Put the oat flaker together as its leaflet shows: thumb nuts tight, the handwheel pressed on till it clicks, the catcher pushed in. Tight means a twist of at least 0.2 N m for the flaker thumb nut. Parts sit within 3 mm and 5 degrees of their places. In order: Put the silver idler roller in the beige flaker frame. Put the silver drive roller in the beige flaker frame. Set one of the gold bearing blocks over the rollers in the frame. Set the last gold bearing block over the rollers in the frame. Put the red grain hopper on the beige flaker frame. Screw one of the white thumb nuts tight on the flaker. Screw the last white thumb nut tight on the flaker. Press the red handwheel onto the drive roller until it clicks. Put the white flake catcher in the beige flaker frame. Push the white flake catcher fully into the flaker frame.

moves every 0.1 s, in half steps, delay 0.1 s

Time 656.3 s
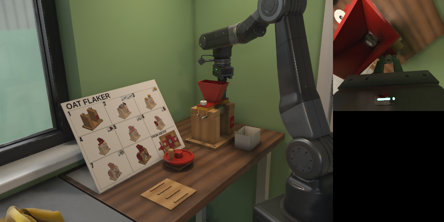C517 R555581558500600500505500600023e582493474

R501500498501612503500
R501500498502604501500
R501500498500564500500
R501500498500522500500
R501500498500504500500
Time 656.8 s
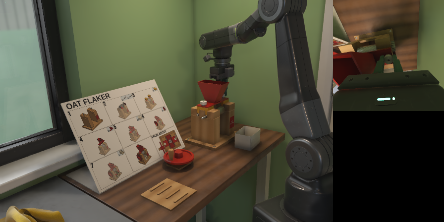C517 R555581558500600500576500565023e582493474

hold
R501500498500500500514
R501500498500500500510
hold
hold
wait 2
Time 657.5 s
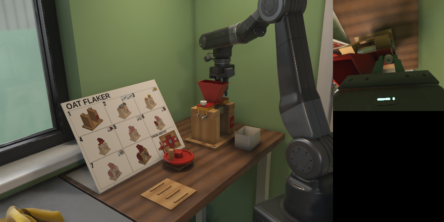C517 R555581558500600500576500565033e582493474

R501498498502492501500
R501498498500452500500
R501498498500412500500
R501498498500394500500
R501498498500388500500
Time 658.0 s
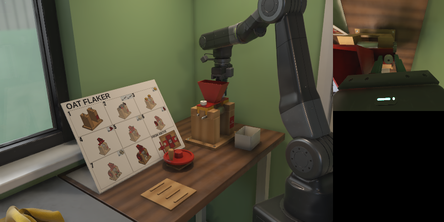C517 R555581558500600500549500587033e582493474

R501498498500388500500
R501498498500390500500
R501498498500388500500
R501498498500388500500
R501500498500390500500
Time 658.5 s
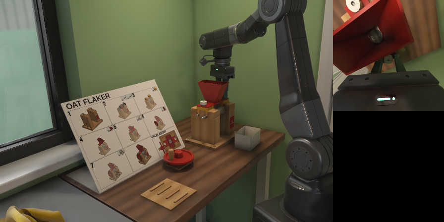C517 R555581558500600500440500580033e582493474

R501500498500390500500
R501498498500388500500
R501498498502388501500
R501498498502388501500
R503498499501388498500
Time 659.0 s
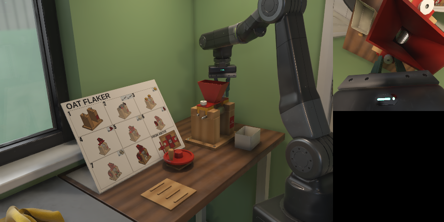C517 R555581558500600500400500497033e582493474

R503498499501390498500
R501500498500390500500
R501500498500388500500
R501498498501388498500
R501498498501390498500
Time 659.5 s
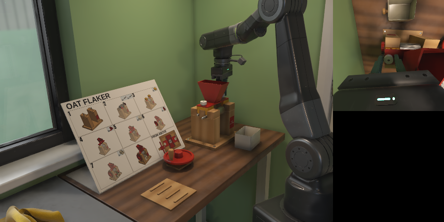C517 R555581558500600500453500412033e582493474

R501498498500390500500
R501500498500388500500
R501500498500388500500
R501498498500390500500
R501498498500390500500
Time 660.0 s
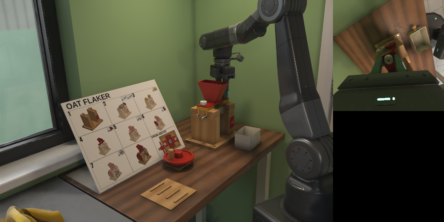C517 R555581558500600500563500422033e582493474

R501498498502388501500
R501498498502396501500
R502498496500436500500
R502500496500478500500
hold
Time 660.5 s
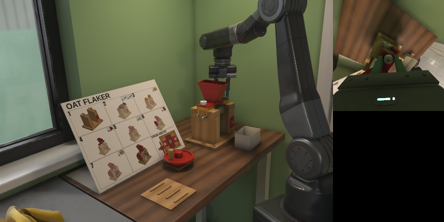C517 R555581558500600500600500491033e582493474

R501498498
R501498498500500500467
hold
hold
hold
hold
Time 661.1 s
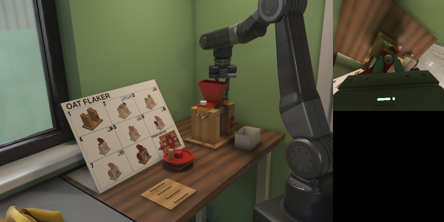C517 R555581558500600500600500492023e582493474

hold
R501498498500508500500
R501498498500548500500
R501498498500588500500
R501498498500606500500
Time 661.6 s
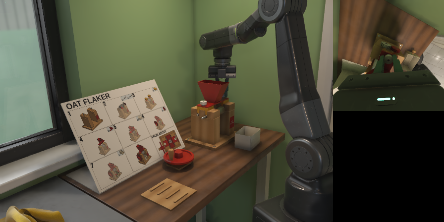C517 R555581558500600500595500468023e582493474

R501498498500612500500
R501498498500612500500
R501498498500610500500
R501498498500612500500
R501498498500612500500
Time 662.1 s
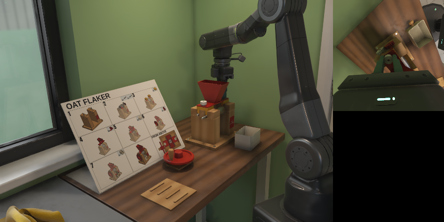C517 R555581558500600500509500400023e582493474

R501498498500612500500
R501498498500612500500
R501498498500610500500
R501498498501610503500
R501498498501612503500
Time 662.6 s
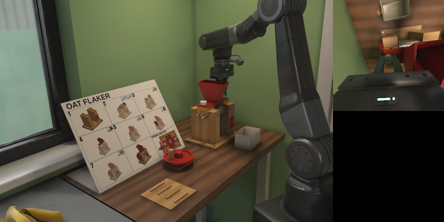C517 R555581558500600500424500435023e582493474

R501498498500612500500
R501498498500612500500
R501498498500612500500
R501498498500610500500
R501498498502610501500
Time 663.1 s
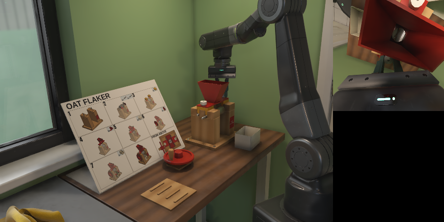C517 R555582558500600500406500534023e582493474

R501498498502612501500
R501498498501612503500
R501500498501612503500
R501500498502612501500
R501500498502610501500
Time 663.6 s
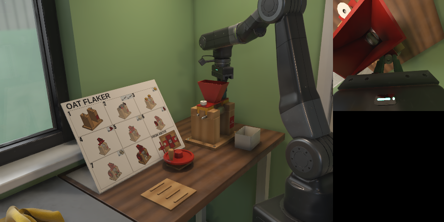C517 R555582558500600500484500599023e582493474

R501500498502610501500
R501500498502612501500
R501500498502604501500
R501500498502564501500
R501500498502522501500
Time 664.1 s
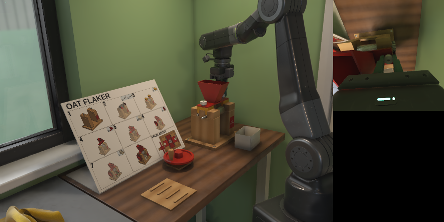C517 R555582558500600500573500568023e582493474

hold
hold
R501500498502500501515
R501500498502500501510
hold
R501500498500500500500
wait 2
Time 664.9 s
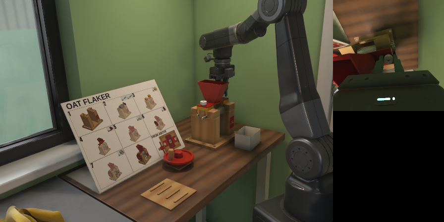C517 R555582558500600500576500565033e582493474

R501496498502476501500
R501498498502434501500
R501498498500406500500
R501498498500398500500
R501498498500398500500
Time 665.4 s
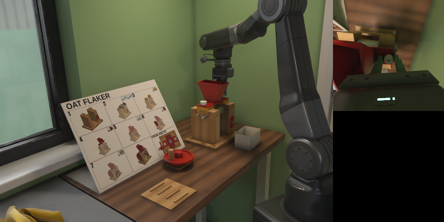C517 R555582558500600500543500590033e582493474

R501498498500398500500
R501500498501396498500
R501500498501396498500
R501498498500398500500
R501498498500398500500
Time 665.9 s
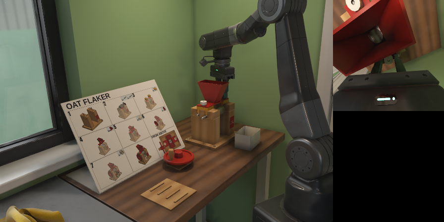C517 R555582558500600500449500586033e582493474

R501498498500396500500
R501498498500396500500
R503498499500398500500
R501500498500398500500
R501500498500396500500
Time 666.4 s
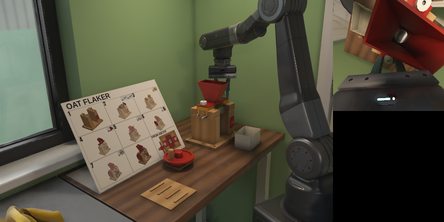C517 R555582558500600500400500496033e582493474

R501498498501396498500
R501498498501396498500
R501498498500396500500
R501498498500398500500
R501498498500398500500
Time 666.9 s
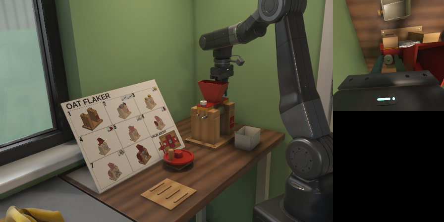C517 R555582558500600500441500420033e582493474

R501500498500396500500
R501500498500396500500
R501498498501398498500
R501498498503398499500
R501498498500420500500
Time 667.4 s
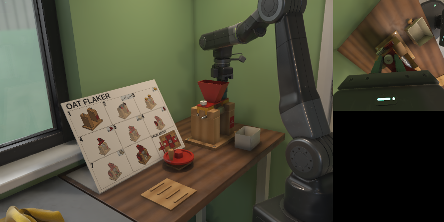C517 R555582558500600500533500406033e582493474

R501498498500462500500
hold
hold
R501500498500500500467
hold
hold
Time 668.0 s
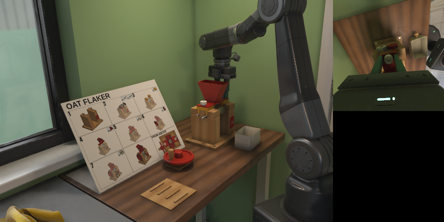C517 R555582558500600500565500424033e582493474

hold
R501498498
hold
R501498498500508500500
R501498498500544500500
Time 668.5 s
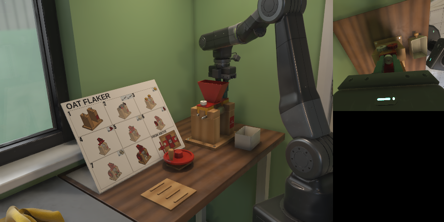C517 R555582558500600500563500423023e582493474

R501498498502582501500
R501498498502600501500
R501498498501604503500
R501498498501604503500
R501498498502604501500
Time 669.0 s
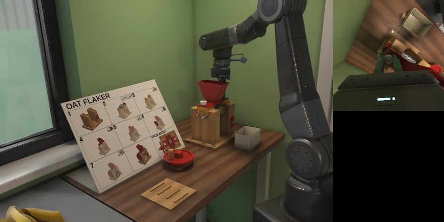C517 R555582558500600500479500402023e582493474

R501498498500604500500
R501498498500604500500
R501498498500604500500
R501498498502604501500
R501498498502604501500
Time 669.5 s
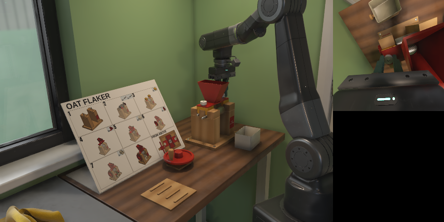C517 R555582558500600500407500464023e582493474

R501496498500604500500
R501496498502604501500
R501496498502604501500
R501496498501604503500
R501496498501604503500
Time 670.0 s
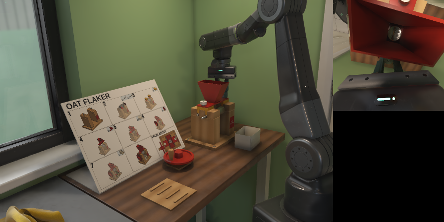C517 R555582558500600500413500549023e582493474

R501496498502604501500
R501496498502604501500
R501496498501606503500
R501496498499600502500
R501496498500564500500
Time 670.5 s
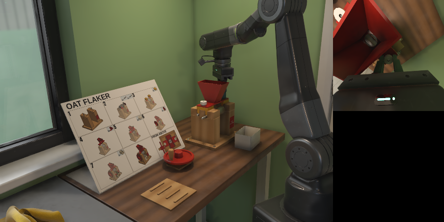C517 R555582558500600500491500600024e582493474

hold
hold
R501498498
R501498498500508500500
R501498498500532500500
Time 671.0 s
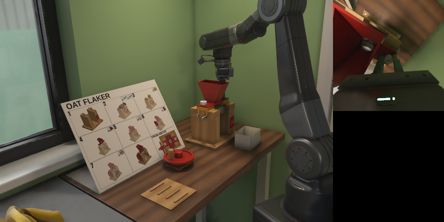C517 R555582558500600500510500600024e582493474

R501498498502550501500
R501498498502538501500
hold
hold
hold
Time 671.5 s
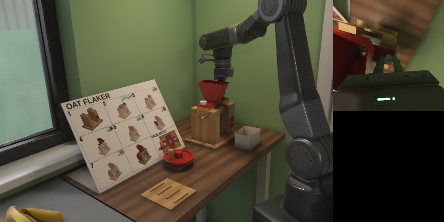C517 R555582558500600501535499594024e582493474

hold
R501498498500500500515
R501498498500500500509
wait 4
R501490498
R501476498
